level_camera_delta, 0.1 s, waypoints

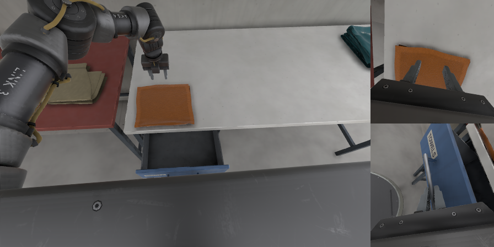R 14 748 97, -64 54 54, -3 -73 69, 12. L -126 545 547, -1 99 14, 100 0 5, 55. Base. Camera 1447, 0 88 47, 100 0 0

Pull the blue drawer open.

R500500483499499499488 L501500499 B499500500
